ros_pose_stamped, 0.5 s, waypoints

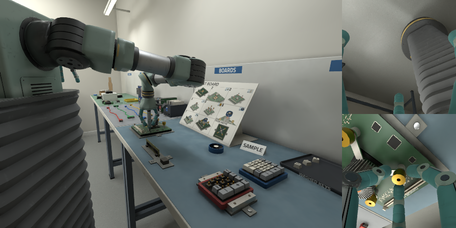R 440 -347 51, 13 2 -99, -64 77 -7, 27, tips 0 -21 147, 19 11 146, -18 10 147. L 444 90 283, 0 0 -100, 0 -100 0, 142, tips 0 82 147, 71 -41 147, -71 -41 147. Base. Camera -409 -476 300, 97 2 -22, 1 -100 -1
right_pose: {position: {x: 0.4405, y: -0.3467, z: 0.0509}, orientation: {x: -0.341, y: 0.938, z: -0.012, w: 0.068}}
right_gripper: {position: 0.0266}
right_thumb: {thumb_x: 0.0000, thumb_y: -0.0212, thumb_z: 0.1465}
right_index: {index_x: 0.0188, index_y: 0.0106, index_z: 0.1464}
right_middle: {middle_x: -0.0184, middle_y: 0.0104, middle_z: 0.1466}
left_pose: {position: {x: 0.4437, y: 0.0900, z: 0.2827}, orientation: {x: -1.000, y: -0.001, z: 0.001, w: 0.001}}
left_gripper: {position: 0.1421}
left_thumb: {thumb_x: 0.0000, thumb_y: 0.0820, thumb_z: 0.1466}
left_index: {index_x: 0.0711, index_y: -0.0411, index_z: 0.1465}
left_middle: {middle_x: -0.0711, middle_y: -0.0410, middle_z: 0.1465}
base: {forward: 0.0000, left: 0.0000, turn_left: 0.000}

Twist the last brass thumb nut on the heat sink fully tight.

right_pose: {position: {x: 0.4408, y: -0.3464, z: 0.0507}, orientation: {x: -0.341, y: 0.938, z: -0.012, w: 0.067}}
right_gripper: {position: 0.0026}
right_thumb: {thumb_x: 0.0000, thumb_y: -0.0139, thumb_z: 0.1466}
right_index: {index_x: 0.0121, index_y: 0.0075, index_z: 0.1453}
right_middle: {middle_x: -0.0099, middle_y: 0.0056, middle_z: 0.1453}
left_pose: {position: {x: 0.4439, y: 0.0901, z: 0.2827}, orientation: {x: -1.000, y: -0.001, z: 0.001, w: 0.001}}
base: {forward: 0.0000, left: -0.0001, turn_left: 0.000}
